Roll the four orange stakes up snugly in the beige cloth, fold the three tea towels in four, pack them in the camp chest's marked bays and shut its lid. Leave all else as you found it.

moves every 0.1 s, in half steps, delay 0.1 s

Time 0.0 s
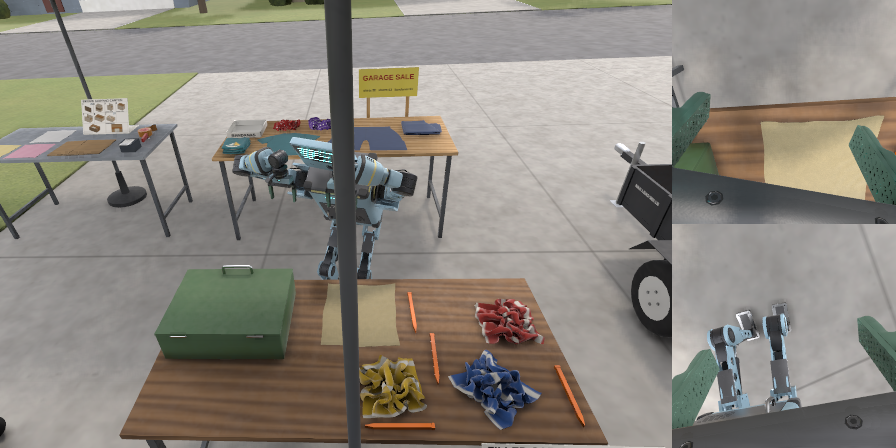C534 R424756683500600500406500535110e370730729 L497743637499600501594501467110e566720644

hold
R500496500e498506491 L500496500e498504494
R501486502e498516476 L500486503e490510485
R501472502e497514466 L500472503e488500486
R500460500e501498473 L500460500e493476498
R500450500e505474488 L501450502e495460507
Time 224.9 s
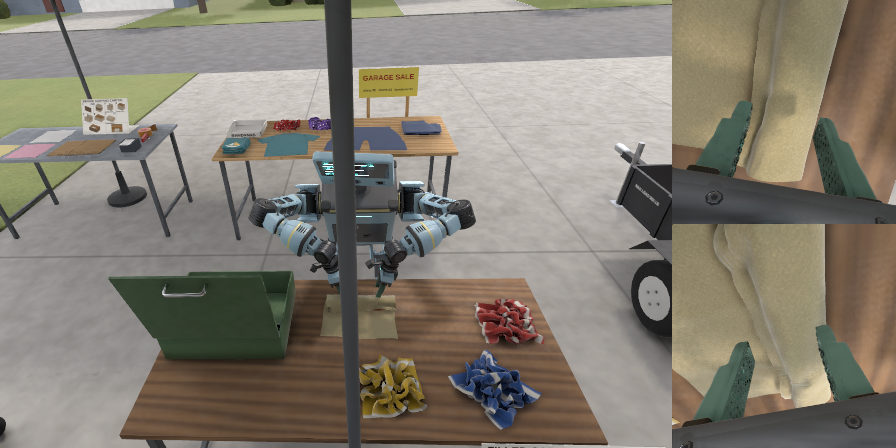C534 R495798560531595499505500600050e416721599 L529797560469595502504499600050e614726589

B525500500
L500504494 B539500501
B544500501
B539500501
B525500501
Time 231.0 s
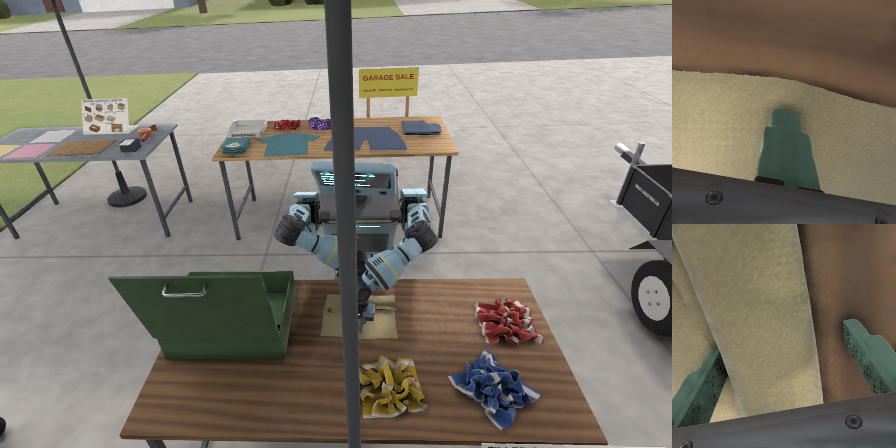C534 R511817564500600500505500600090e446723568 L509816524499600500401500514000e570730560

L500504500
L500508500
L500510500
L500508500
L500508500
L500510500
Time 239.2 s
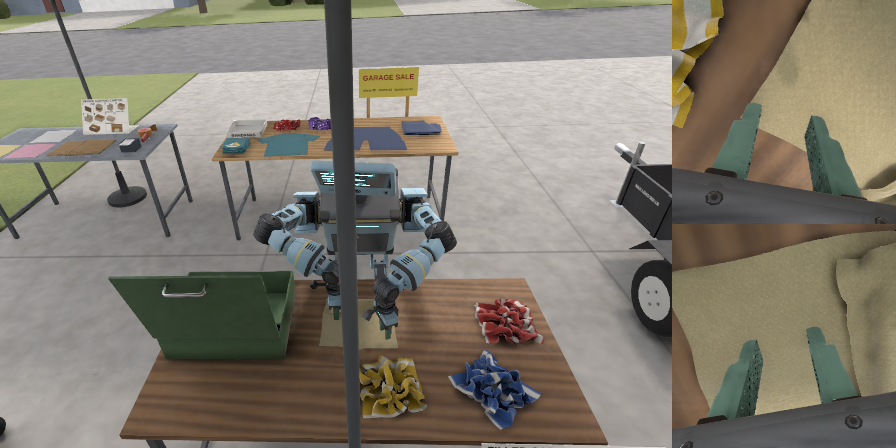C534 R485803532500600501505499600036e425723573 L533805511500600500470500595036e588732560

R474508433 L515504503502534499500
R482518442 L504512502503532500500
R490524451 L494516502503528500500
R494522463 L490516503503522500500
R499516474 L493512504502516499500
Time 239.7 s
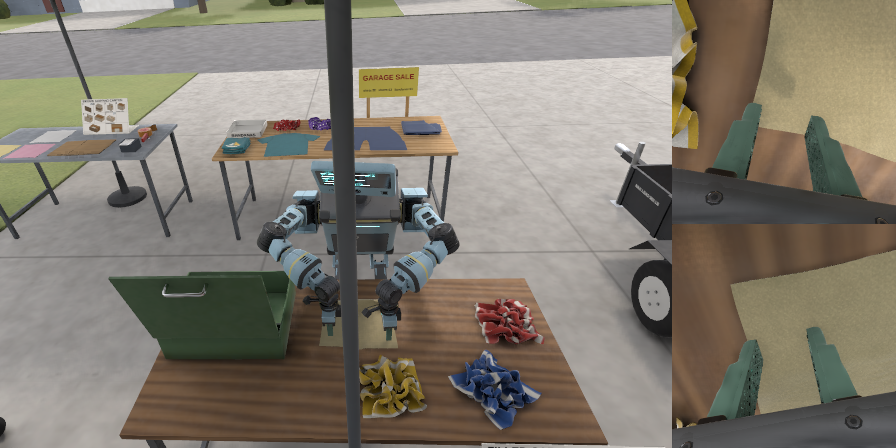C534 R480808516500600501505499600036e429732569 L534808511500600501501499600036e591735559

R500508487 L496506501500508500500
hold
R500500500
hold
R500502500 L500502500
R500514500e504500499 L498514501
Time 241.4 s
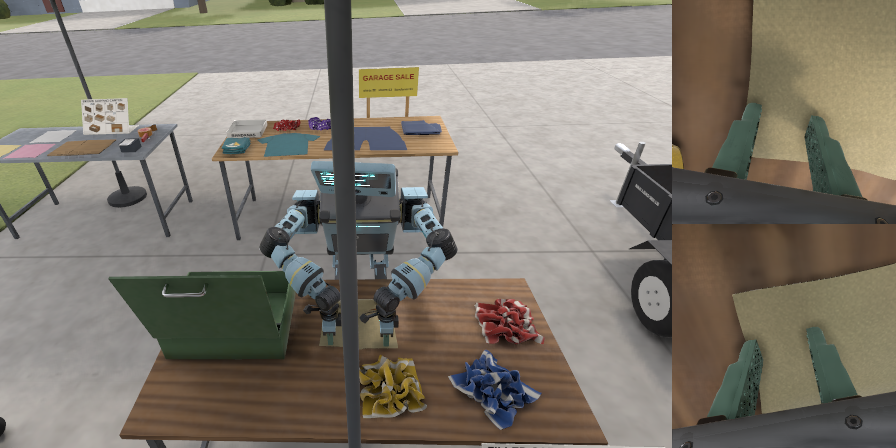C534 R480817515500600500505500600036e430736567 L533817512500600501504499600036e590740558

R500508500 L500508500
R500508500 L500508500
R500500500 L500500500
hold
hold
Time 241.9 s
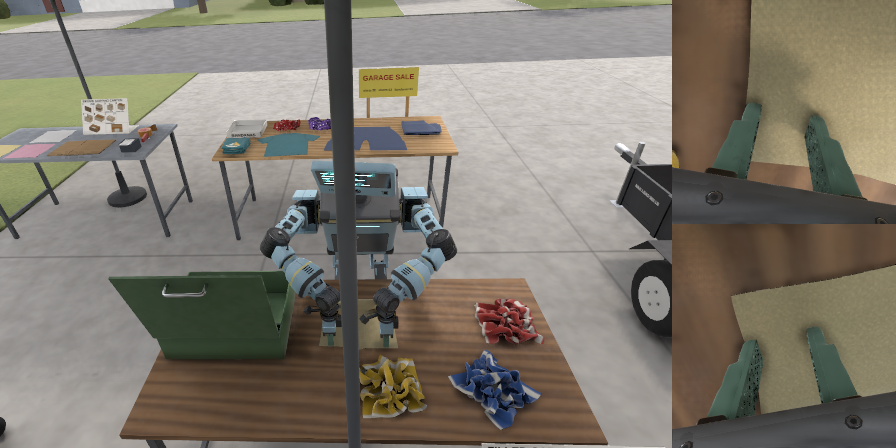C534 R480818515500600500505500600036e430737567 L533818512500600501504499600036e590740558

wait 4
R500502500 L500502500
R500506500 L500506500
R500508500 L500508500
R500510500 L500510500
hold
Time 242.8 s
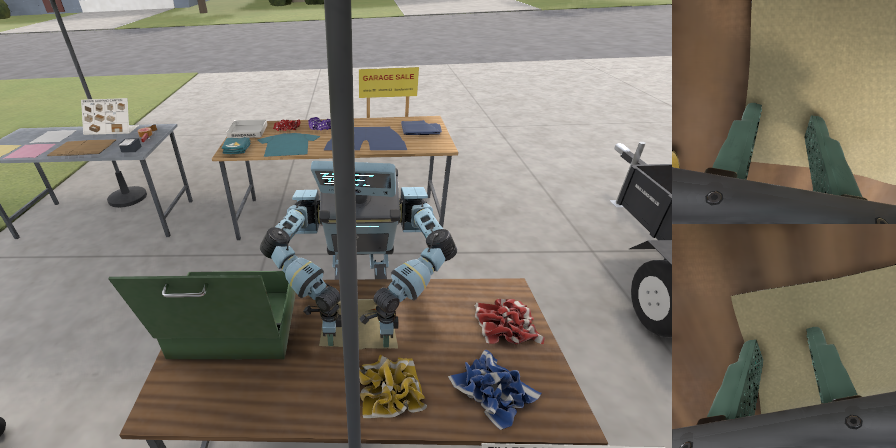C534 R480818515500600499505501600036e430737567 L533818512500600501504499600036e590741558

hold
hold
R500508500 L500508500
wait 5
R500510500
R500510500500500500500 L500510500
hold
R500508500
L500508500
hold
R500510500
hold
hold
L500508500500500500500
hold
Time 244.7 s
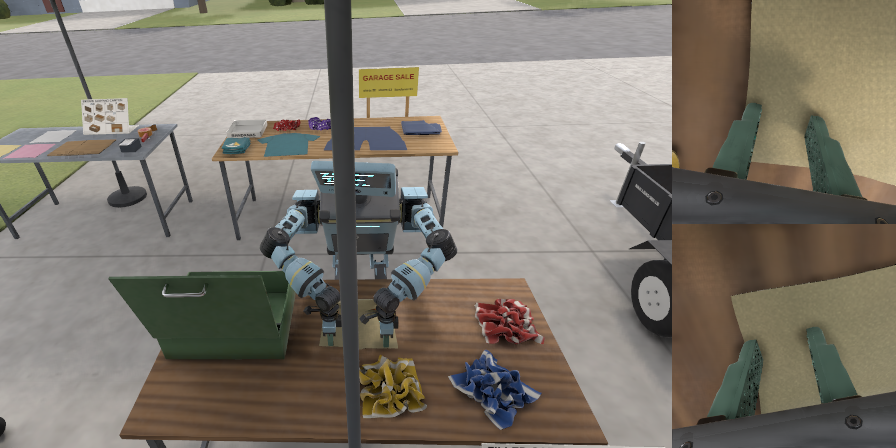C534 R480818515500600499505501600036e430737567 L533818512500600501504499600036e590740558

R500508500 L502510499499500498500
hold
hold
R500510500 L500508500
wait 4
R500508500502500499500
hold
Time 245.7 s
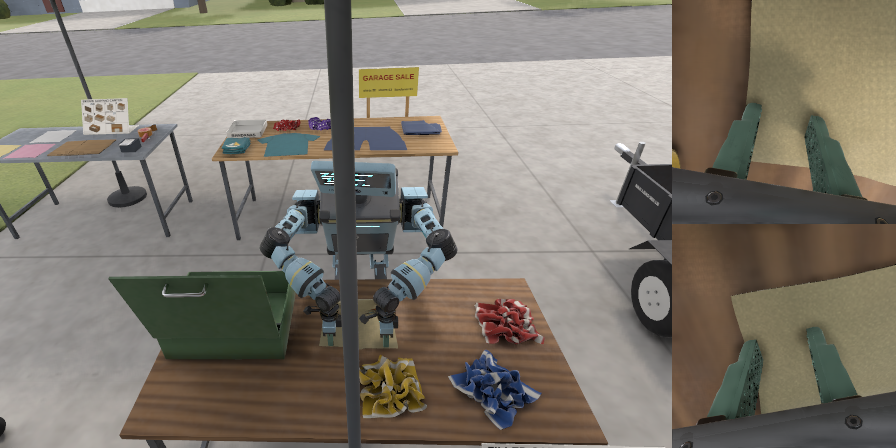C534 R480818515500600499505501600036e430737567 L533818512500600500504500600036e590740558

R500510500 L500510500501500502500
hold
hold
L500508500
R500508500
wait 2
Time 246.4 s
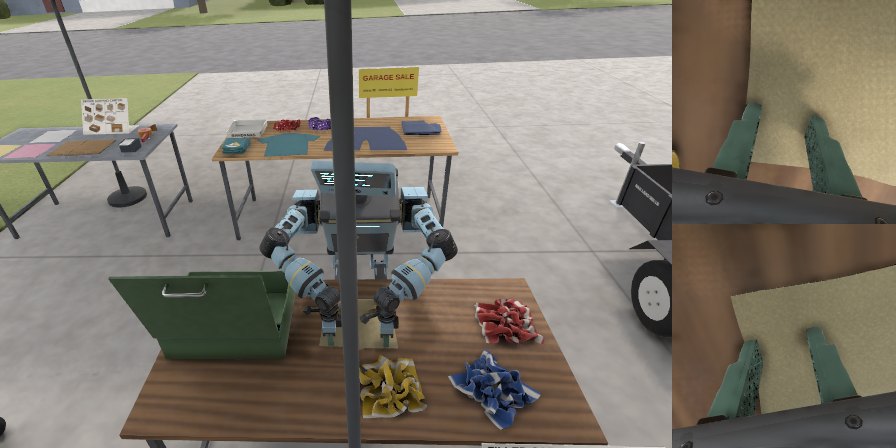C534 R480818515500600499505501600036e430737567 L533818512499600500504500600036e590740558

hold
R500510500503500500497 L500510500502500499497
hold
R500510500501500502497
L500508500500502500497
R500508503502500499497
L502510499502500499497
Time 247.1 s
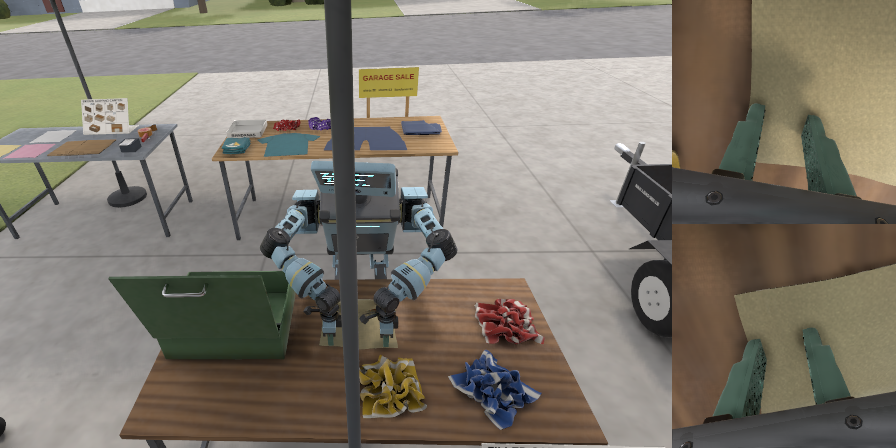C534 R480818515500600499505501600028e430737567 L533818512500600500505500600031e590740558

R500510500503500500497
L500508500500500500497
R501510502501500502497
L500510500500500500497
R500510503502498499497
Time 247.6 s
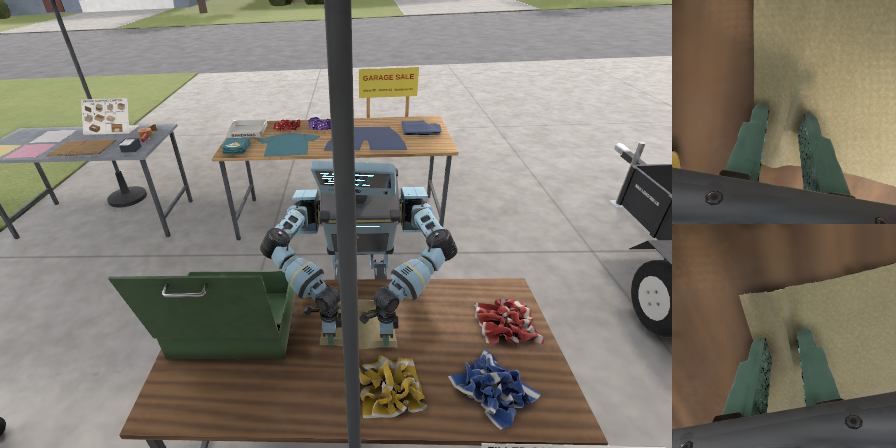C534 R480818515500600499505501600022e430737567 L533818512500600500505500600023e590740558

L502508499502500499497
R498508501503500500497
L500510500500500500497
R501510502501500502497
L501508502502500499497
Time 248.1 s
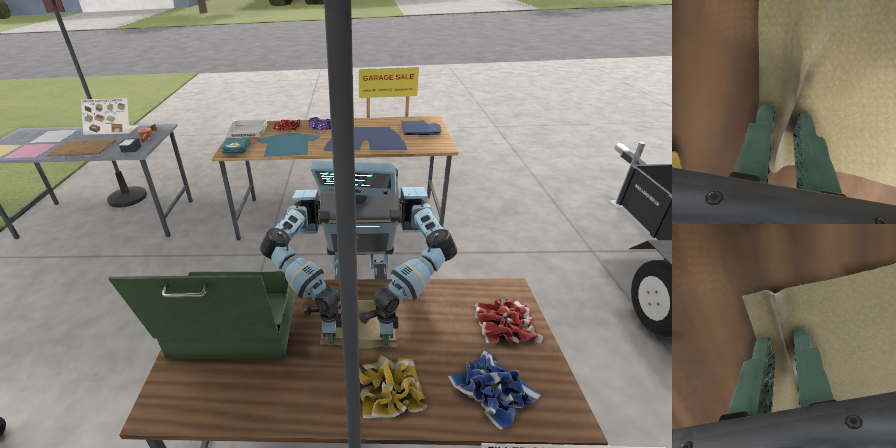C534 R480818515500600500505500600014e430737567 L533818512500600500505501600017e590740558

R500510503502500499497
L502510499502500499497
R498510501501500502497
L500510500500500500497
R498510501503500500497
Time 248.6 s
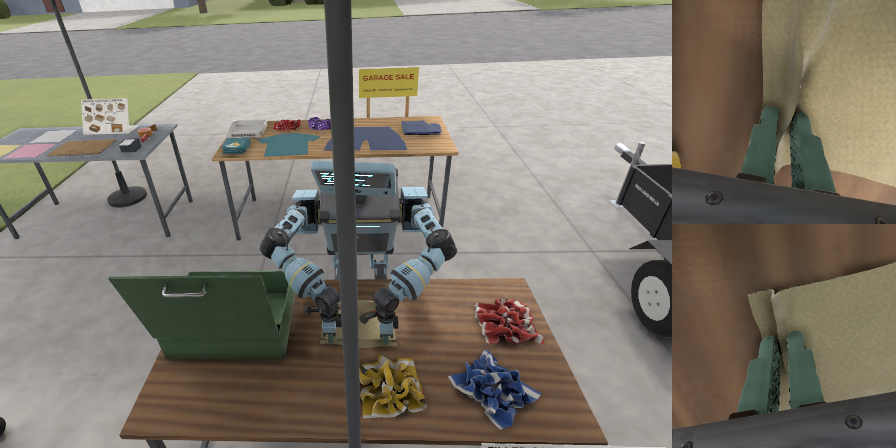C534 R480818515500600499505501600009e430737567 L533818512500600500505500600008e590740558

L501508502503500500497
hold
L502510499
hold
R499508498500500500500
hold
R499510498
L502508499
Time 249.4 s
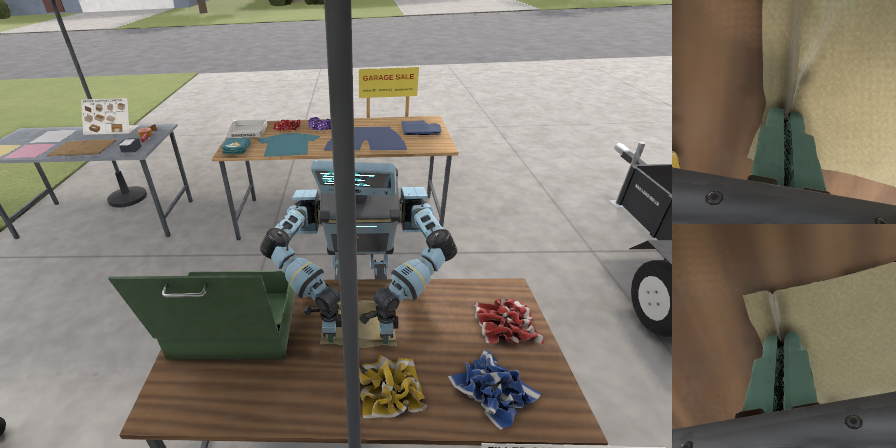C534 R480818515500600500505500600003e430737567 L533818512500600500505500600003e590741558

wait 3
R499510498501500502497 L502508499500500500497
R499508498
R498502501 L501500502
R500492503 L501488504502500499504
R500476506 L501470510
R499458508499500498504 L500456516
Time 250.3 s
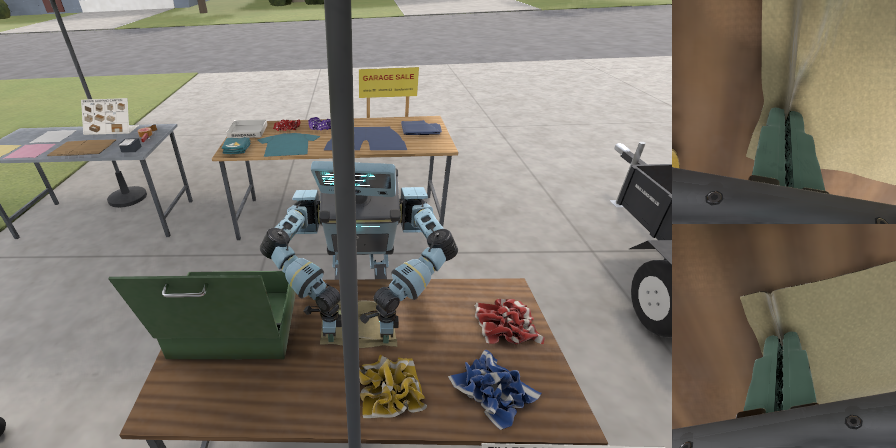C534 R480817516499600501505499600002e430736568 L533816513500600501505499600002e591739559

R499446514 L501448520
R500442521 L501444523500498500500
R502438527501500502500 L501440528
R502436533 L502438536
R501438541e481454524 L502438543
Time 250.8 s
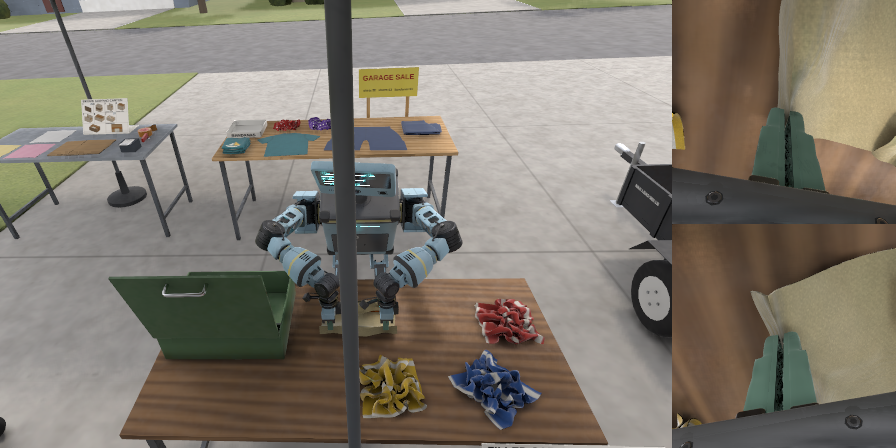C534 R480803520500600500505500600002e426729571 L534803518500600500504500600002e595731561

R500442552 L502440551
R501448560 L501446560e525456523
R502454564 L502454564e524458525
R502462570 L503464568e525466523
R503472574e466492521 L504472573e527472522
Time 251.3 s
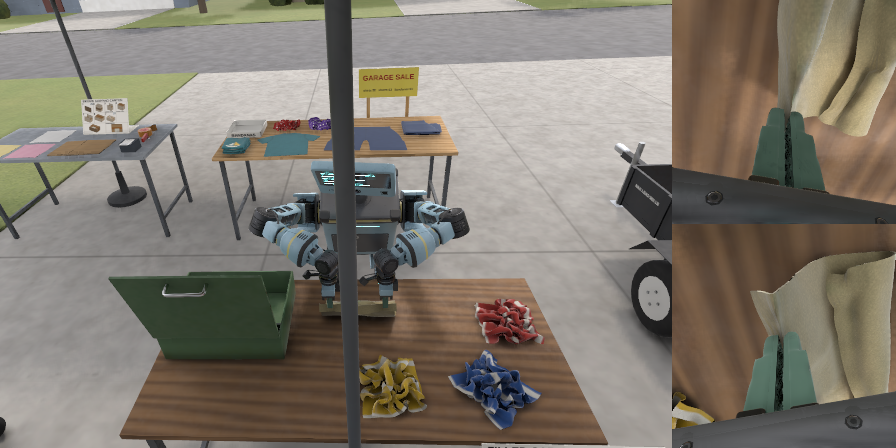C534 R481788534500600500505500600002e420717578 L534788533500600500504500600002e602720567

R503480574e467502517 L503480574e523476520
R501490572e470506515 L501488572
R501498565e474512509 L502498567e521500509
R501502557 L501502557e518514500
R502504533 L500504531e511512498
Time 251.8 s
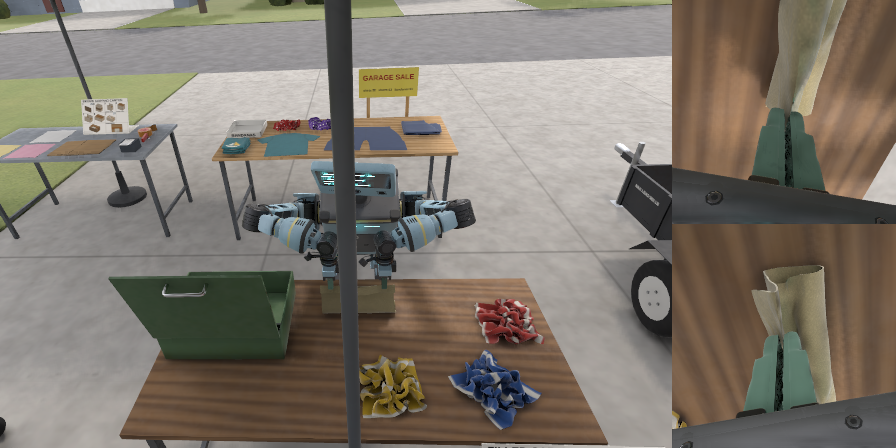C534 R481784555500600500505500600002e411717583 L535783554500600500505500600002e609716571

L501502510
hold
hold
hold
hold
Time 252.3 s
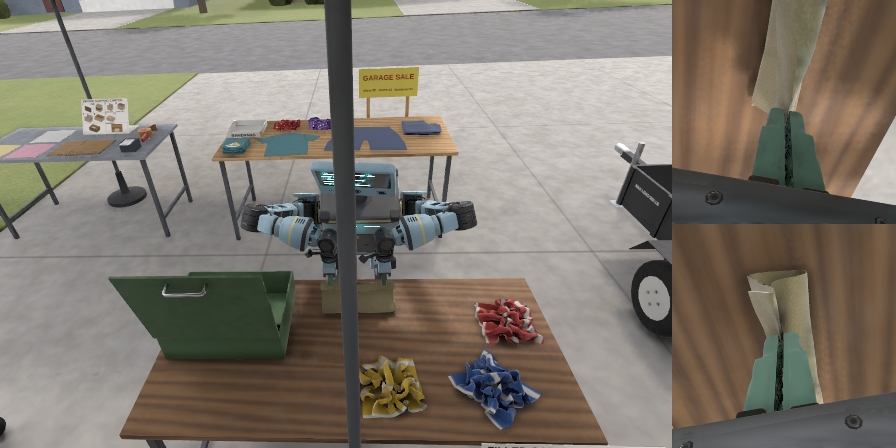C534 R482784558500600500505500600002e411717583 L535783556500600500504500600002e609716571

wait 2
L499500498
R500500494 L499500496 B498500500
R501500489 L499500490 B495500500
R501498486 L501500486 B493500500
R501498483 L503500482 B490499499
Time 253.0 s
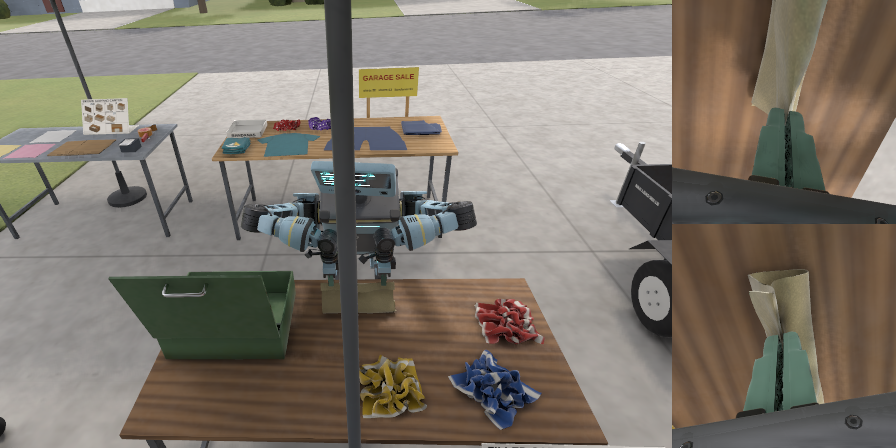C534 R482784557500600500505500600002e411717585 L535783556500600501504499600002e609717573

R502500477 L502500477 B488499499
R500500476500498500500 L500500476 B487499499
R502500472 L501498473 B486500499
R502500469 L502500469 B485500499
R502500469 L502500469 B485499499
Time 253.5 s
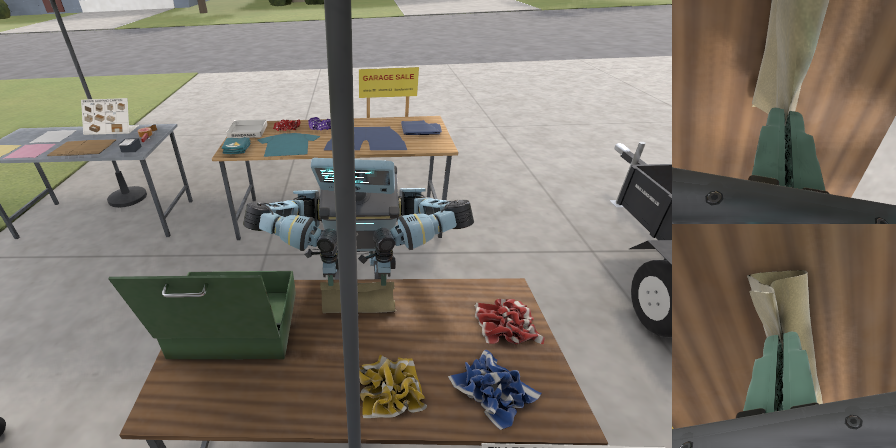C534 R482784558500600500505500600002e413719589 L535783556500600501505499600002e608718577

R501500470 L502500472 B485499499
R501500470 L501500473 B486499500
R502500472 L501500473 B487499500
R503500476 L502500475 B488500499
R502500480 L500500479 B490500499
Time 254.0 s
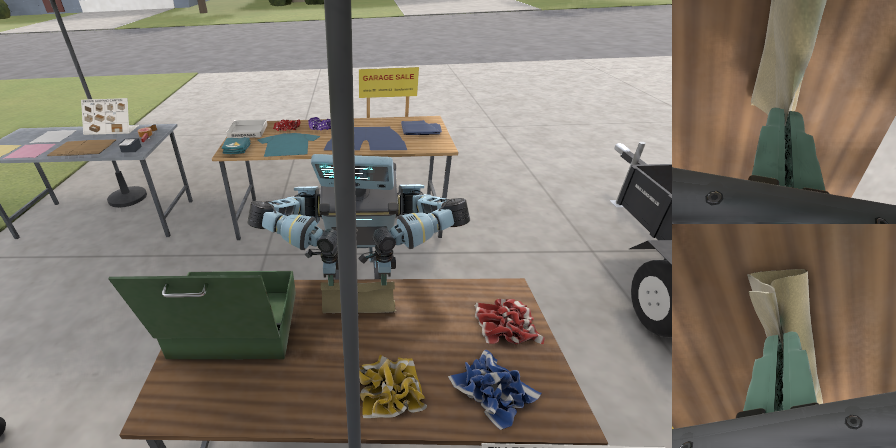C534 R482784558500600501505500600002e416721595 L535783556500600500505500600002e606720584

R500500484 L501500486 B492500499
R501500489 L501502489500498500500 B494500500
R499500493
R500500497 L500500497
hold
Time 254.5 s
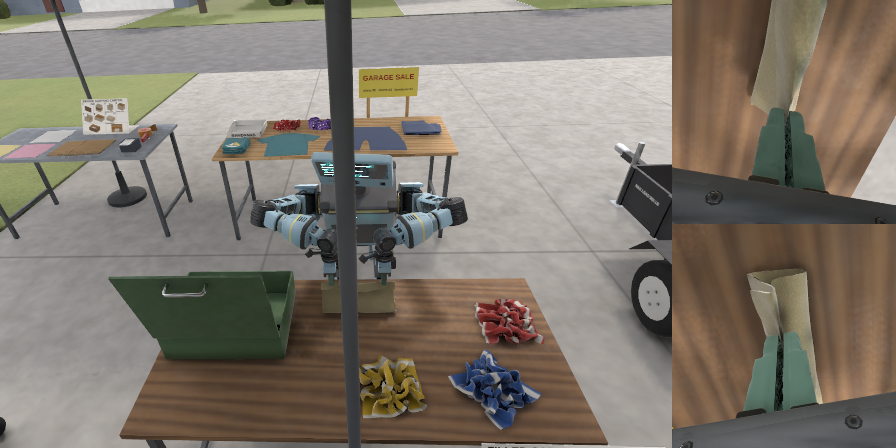C534 R482784558500600500505500600002e417721597 L536783556500600500504500600002e605721586

hold
hold
hold
R500490521 L501496520
R501484544 L501492541
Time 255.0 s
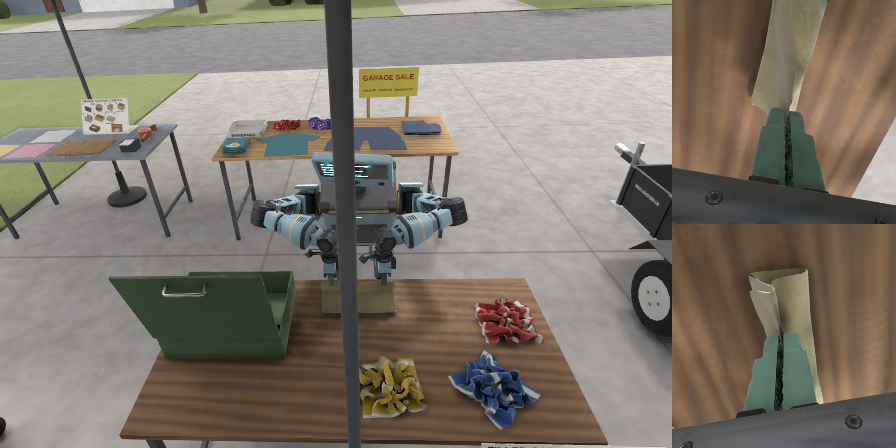C534 R482784558500600500505500600002e416721598 L536783556500600500504500600002e606720586

R501492557497500500500 L502498554497500500500
R503508558496500501500 L503510556496500501500
R502524554494500500500 L502524551494500500500
R502534551493500501500e485496510 L502534548493500501500
R500542550492500499500e488500508 L501542547493500501500
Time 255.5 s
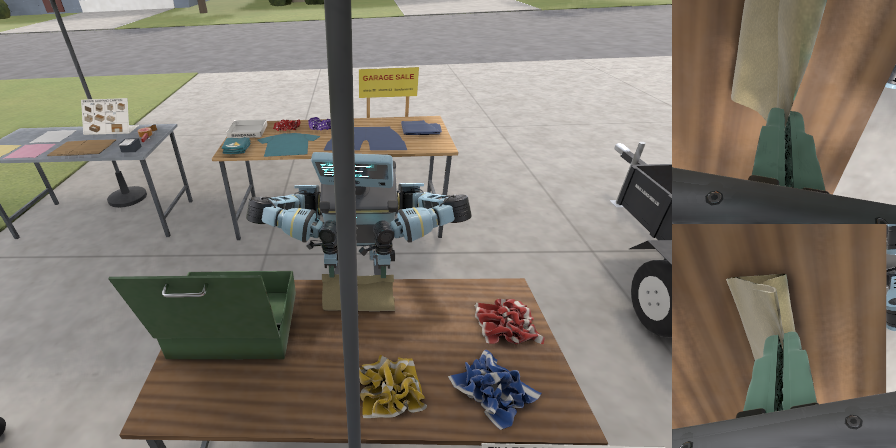C534 R483786573500600496505504600002e412719601 L536786570500600496504504600002e610719589

R502548546492500499500e494504502 L502546543493500501500e503500500
R501554538492500499500 L502550536490500501500
R500556531492500499500 L501552528490500501500
R500558524493500501500 L501556523493500501500
R502556517496500501500 L502554517
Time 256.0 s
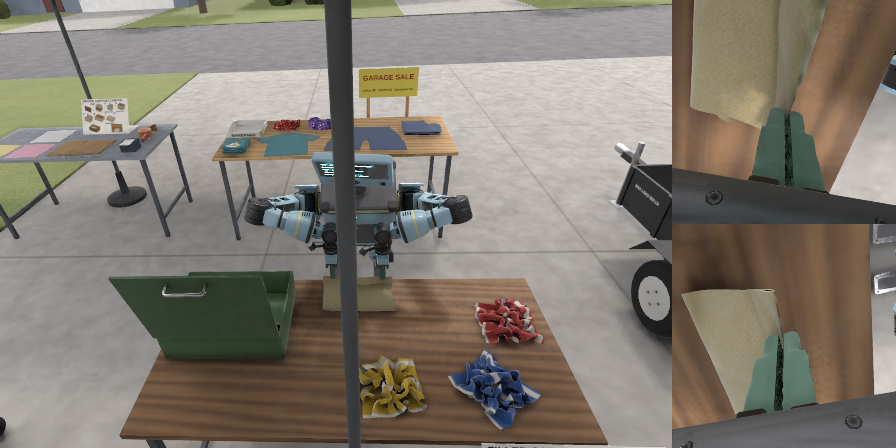C534 R483800583500599488505512599002e411722600 L537799580500599488504512599002e610722587

R501554510 L501554510497500500500
R500552506 L500550503
R500546500e508520488 L500544500e488518489
R500536497 L500536500
R500524497 L500524497
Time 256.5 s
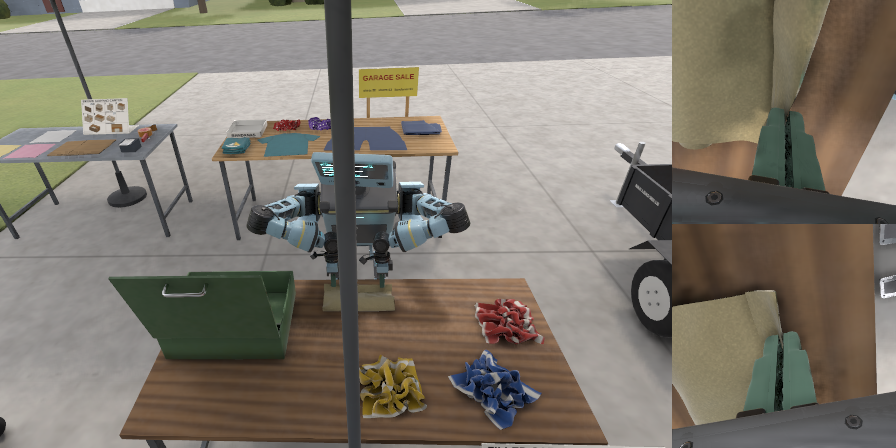C534 R483814585499599486505514599002e414729596 L537813582500599486504514599002e607728584

R499516498 L500514497
hold
R500502500 L500502500
hold
hold
hold
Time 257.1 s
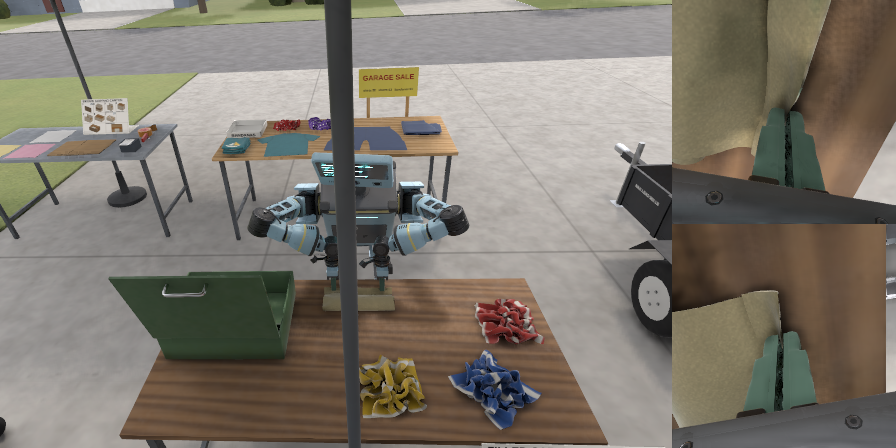C534 R483816585499599486505514599002e414730595 L537816582500599486504514599002e606729583

R500500503 L500500503
R500500506 L500500506
R501500507 L501500507
R500500506 L500500506
L500500503
R498500501
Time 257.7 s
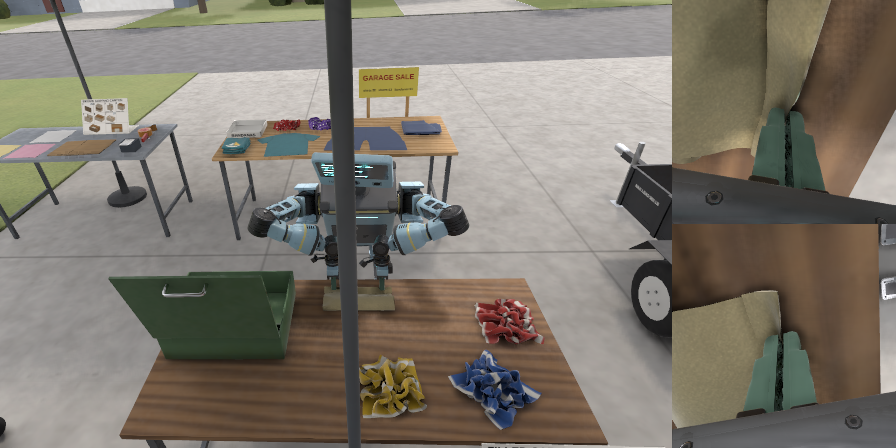C534 R483816586499599486505514599002e414730595 L537816583500599486504514599002e606729583

hold
hold
R500500500500500500514 L500500500500500500514
hold
hold
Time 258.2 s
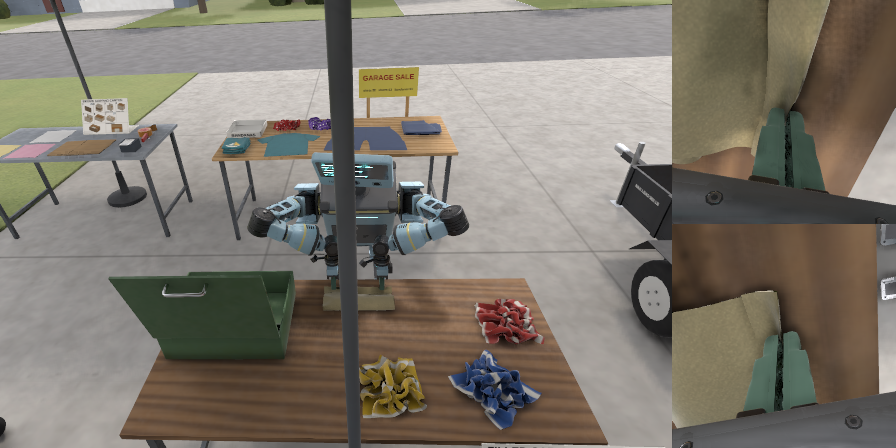C534 R483816586499599486505514599013e414730595 L537816583500599486504514599009e606729583

hold
hold
R501498504 L501498504
R501494507 L501494507
R500486513 L500486513
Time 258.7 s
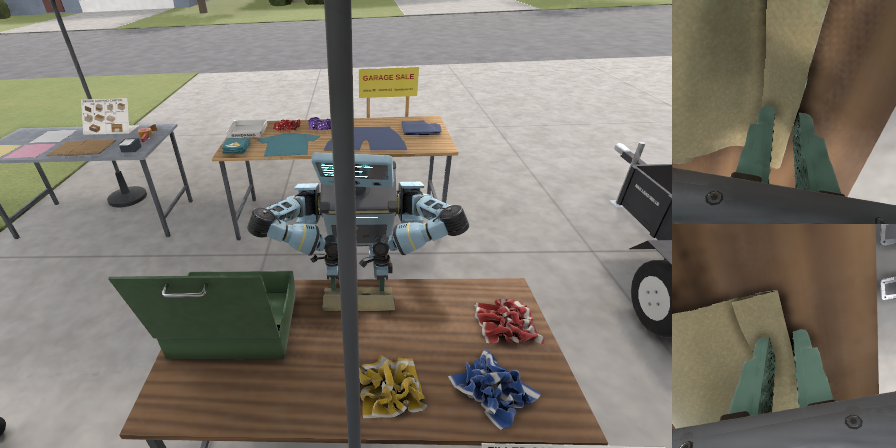C534 R483816587499599486505514599016e414730595 L537815584500599486504514599016e606729583

R502480517 L500480516
R500470516 L500470516
R500462506 L499462508
R500458494e496470514 L500456494
R500460484 L500458484
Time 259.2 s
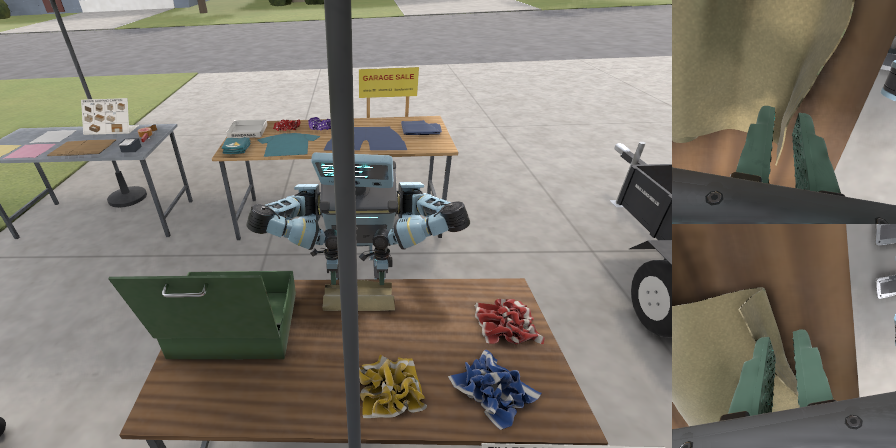C534 R483809589499599486505514599016e413725598 L537808587500599486504514599016e608724586

R500472487 L500474487
hold
hold
hold
R508500488500500500540 L504496486505500503540
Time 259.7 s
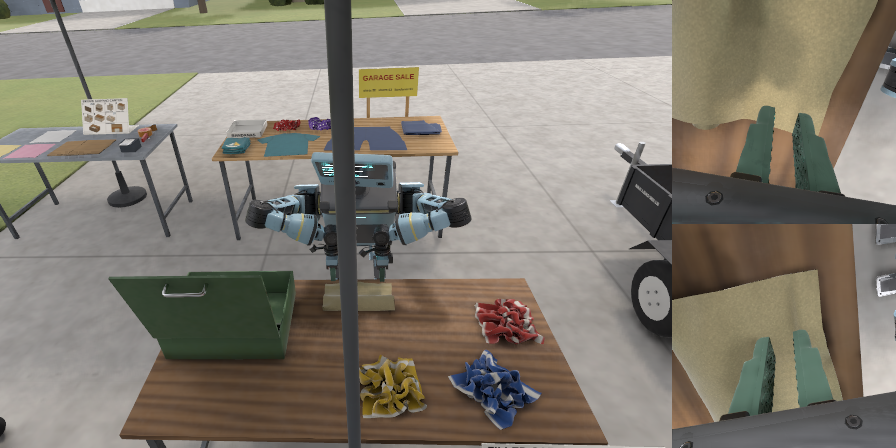C534 R483804587499599486505514599016e412723599 L537803585500599486504514599016e609723587

R517498477502500499540 L508494472512500508540
R527496464506500498540 L513492460520498512536e539518512
R535494454507500496540 L516488452525498513500
R536494450506498495500 L518486445526498515500
R536494450506498495500 L517486443526498515500
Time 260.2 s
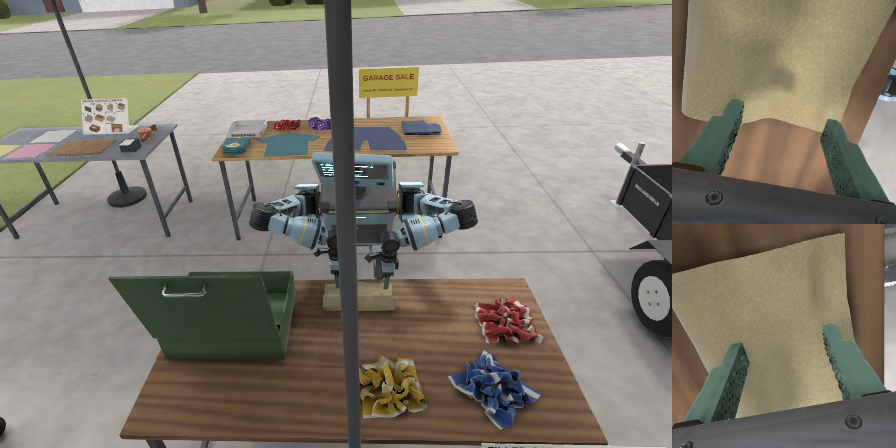C534 R490803577502600491505509599070e417725595 L540800574489599504502496600062e618728589

R538492449507500496500 L517484443527500516500
R536494450507500496500 L516484444526500518500
R536494450506500495500 L517484443524498516500
R535494452506500495500e537506484 L515484447525498513500
R529494460e534504487 L513486457520498512500
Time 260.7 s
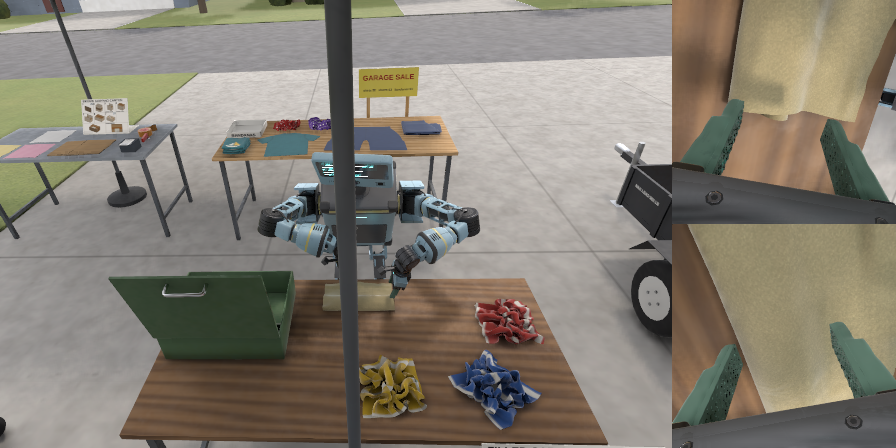C534 R500801564506600498505502600070e427728590 L545796558475593528504472596062e620737588

R521496472503500497500e523506490 L510490468515500508500
R511498485e513506494 L505496485507500505500
hold
hold
L500500500500500500500
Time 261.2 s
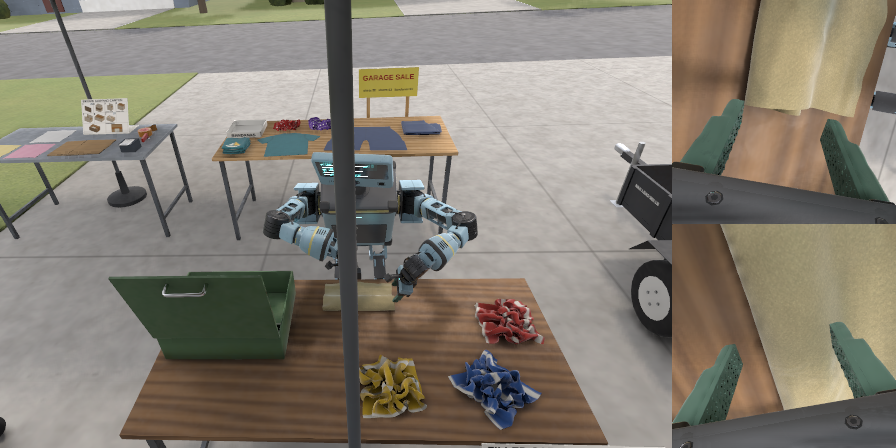C534 R503800560507600500505500600070e430729589 L546794554471589534505466594062e619739586

hold
R500502500500500500508
R500508500
R503518500
R504528499
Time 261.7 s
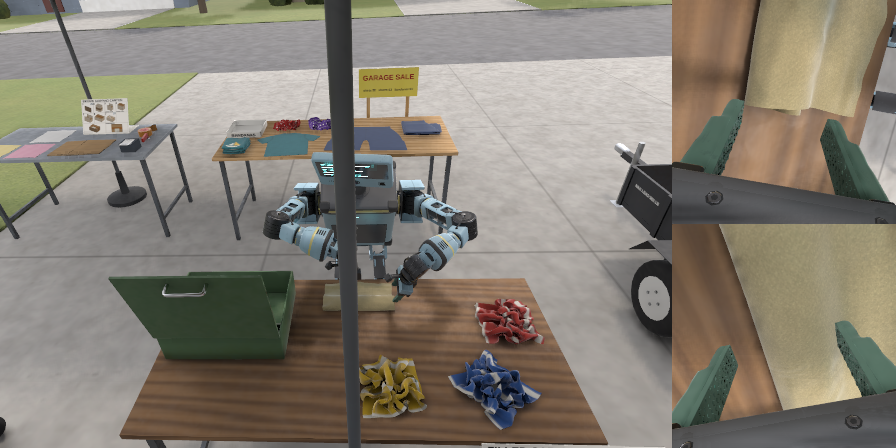C534 R503802560507600499505500600078e430730588 L546794554471589534505466594062e619739586

R505536496
R503540497
R504540499
R502538499
R502538499
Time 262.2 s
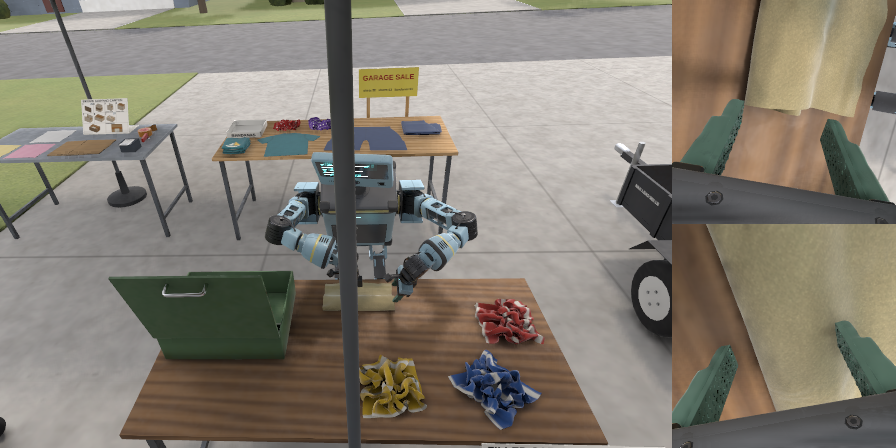C534 R504811559507600500505500600078e432735587 L546794554471589534505466594062e619739586

R500530500
R500522500
R500512500
hold
hold
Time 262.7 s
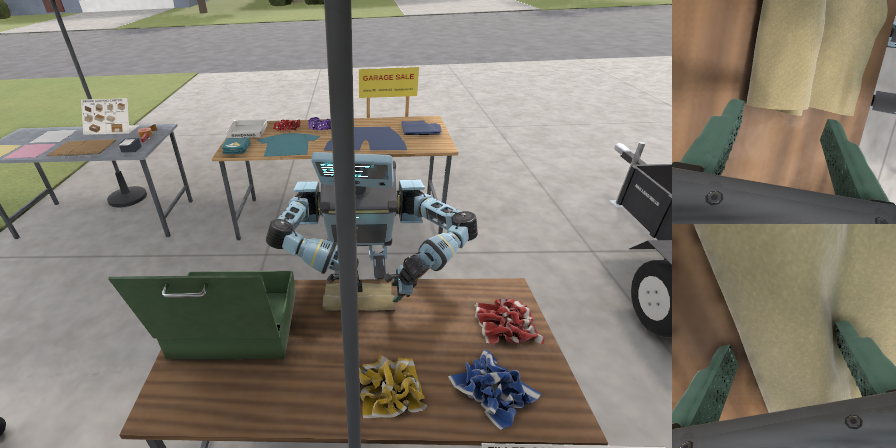C534 R504817559507600500505500600078e432739586 L546794554471589534505466594062e619739586

hold
R500502500500500500497
hold
hold
R502500499500500500497
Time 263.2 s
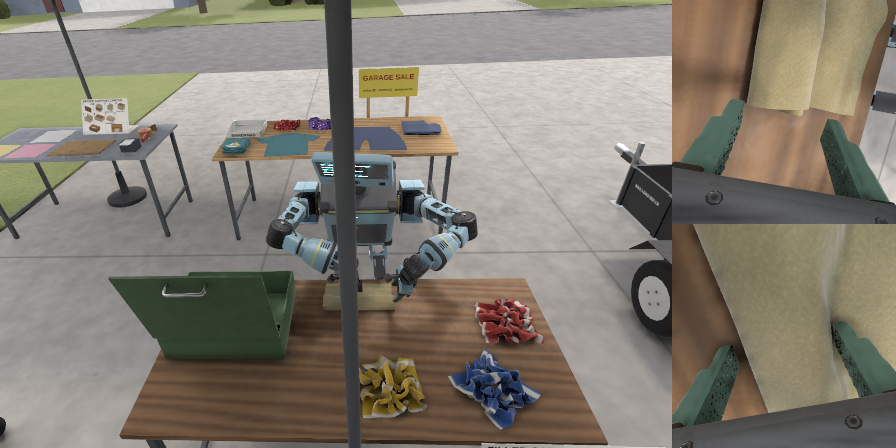C534 R504817559507600500505500600075e432739586 L546794554471589534505466594062e619739586

hold
R500502500499500498497
R500502500
R500500500498500501497
hold
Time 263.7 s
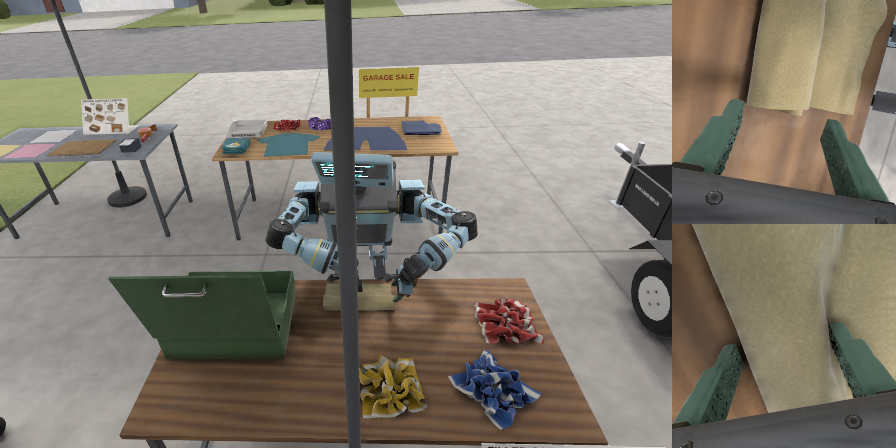C534 R504817559507600500505500600067e432739586 L546794554471589534505466594062e619739586

R500502497500500500497
hold
R500500500500500500497
hold
R500500500500500500497
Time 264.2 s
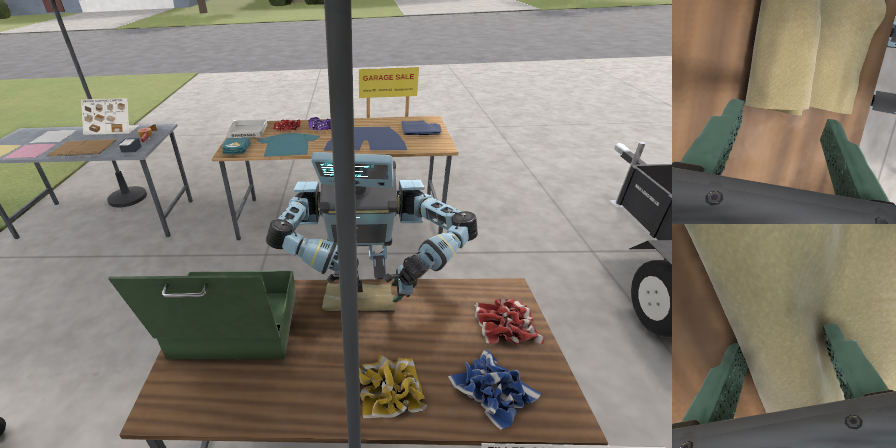C534 R504817559507600500505500600061e432739586 L546794554471589534505466594062e619739586

hold
R500500500500500500497
hold
R500500500500500500497
hold
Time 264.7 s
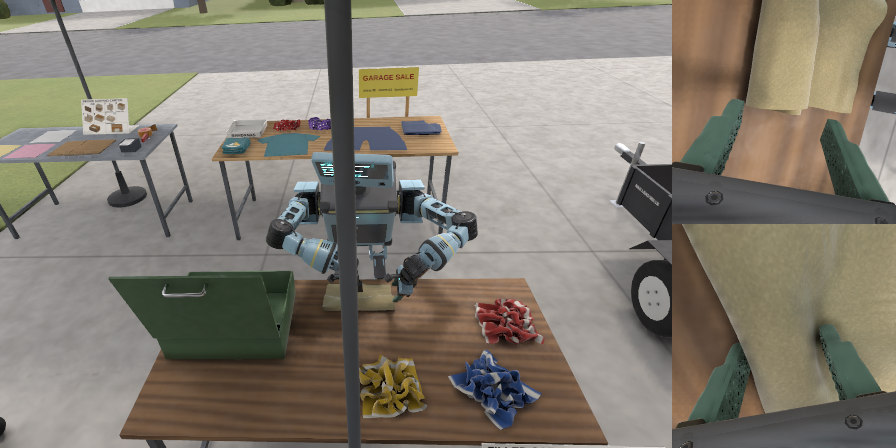C534 R504817559507600500505500600053e432739586 L546794554471589534505466594062e619739586

R500502500500500500497
hold
R500502500500500500497
hold
R500502500500500500497
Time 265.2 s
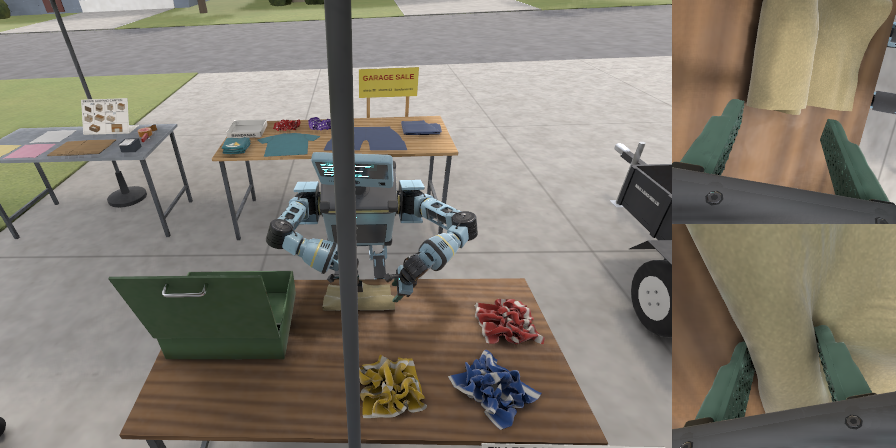C534 R504817559507600500505500600048e432739586 L546794554471589534505466594062e619739586

hold
hold
hold
hold
hold
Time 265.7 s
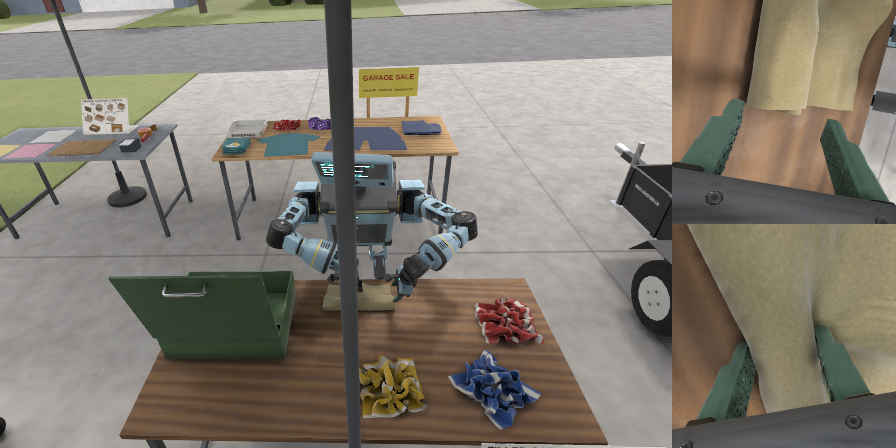C534 R504817559507600500505500600046e432739586 L546794554471589534505466594062e619739586

R500500500500500500497 L498500501494500500504
R500498500 L498500504490500501500
R500494500500500500497 L498498507484500500500
R502490499502500499497 L499498508479500500500
R502488499504500499497 L499498508477500501500
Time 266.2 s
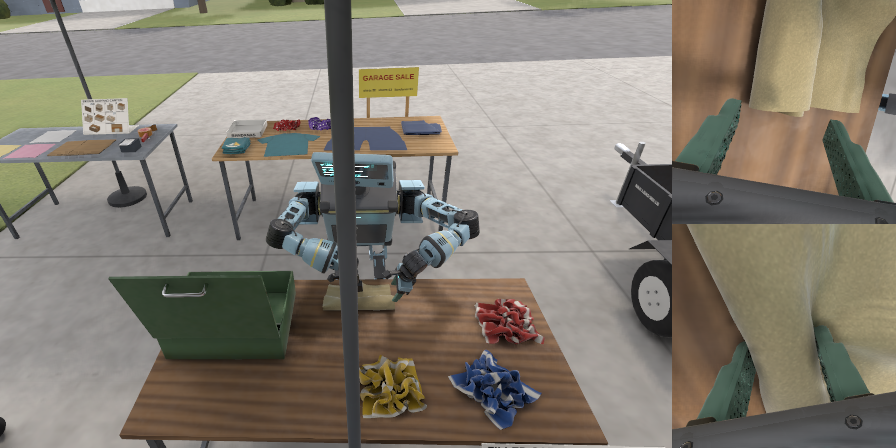C534 R504816559507600500505500600046e432738586 L546794555471593524505477597066e622737589

R500486500508500501497 L499500508477500501500e525484520
R500484500513500500497 L497500508477500501500
R500482500516500500497 L498498510477500501500
R498482501520500499497 L498498510477500501500
R501480502523500499497 L499498508477500501500
